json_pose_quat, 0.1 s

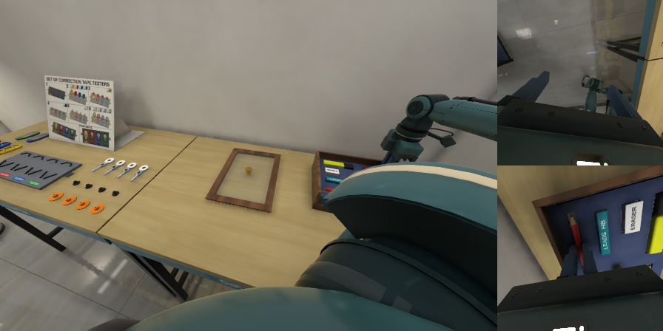R 145 -674 72, 0 0 -100, -58 81 0, 11. L 425 445 287, 0 0 -100, 22 -98 0, 110. Base. Head -38 39. Camera 96 -53 435, 61 -48 -64, -62 -78 0
{"right": {"position": [0.145, -0.674, 0.072], "rotation": [0.001, 0.305, -0.952, -0.002], "gripper": 0.011}, "left": {"position": [0.425, 0.445, 0.287], "rotation": [0.001, -0.994, -0.109, 0.002], "gripper": 0.110}, "base": [0.000, 0.000, 0.000], "head": [-0.668, 0.689]}

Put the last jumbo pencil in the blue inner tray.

{"right": {"position": [0.144, -0.675, 0.069], "rotation": [0.000, 0.305, -0.952, -0.001], "gripper": 0.007}, "left": {"position": [0.425, 0.445, 0.286], "rotation": [0.001, -0.994, -0.108, 0.002]}, "head": [-0.670, 0.689]}
